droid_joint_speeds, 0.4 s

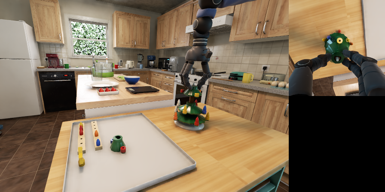R joints 131 51 -131 118 -72 17 97, 665 -355 206, 1 -1 -100, 58 81 0, 29, tips 0 -26 176, 15 26 178, -15 26 178. Torso joints 663. Base. Camera 370 261 318, 69 -67 -26, -69 -72 3

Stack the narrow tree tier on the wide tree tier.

[-0.09, 0.00, -0.04, 0.01, 0.09, -0.11, 0.02, 0.90, 0.000, 0.000, 0.000, 0.000, 0.000, 0.000, 0.000, 0.000, 0.000, -0.004, 0.000, 0.000, 0.000]
